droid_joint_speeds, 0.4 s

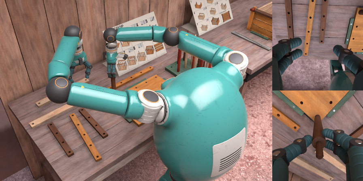R joints 109 7 -78 46 100 -89 -80, 501 127 205, 0 2 -100, -78 62 1, 17, tips 0 -17 145, 12 16 146, -12 17 147. L joints 107 89 -79 104 -69 98 -46, 415 343 323, 0 1 -100, 9 -100 -1, 56, tips 0 37 146, 12 -36 147, -12 -36 147. Torso joints 481. Base. Camera -633 702 1179, 64 -41 -65, -54 -84 -1

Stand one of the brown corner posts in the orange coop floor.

[0.10, 0.21, 0.11, 0.30, 0.05, -0.14, 0.15, 0.72, 0.000, -0.026, 0.001, 0.000, 0.024, 0.001, 0.000, 0.023, 0.001, 0.00, 0.00, 0.00, 0.00, 0.00, 0.00, 0.00, 0.56, 0.000, 0.000, 0.000, 0.000, 0.000, 0.000, 0.000, 0.000, 0.000, 0.000, 0.000, 0.000, 0.000]
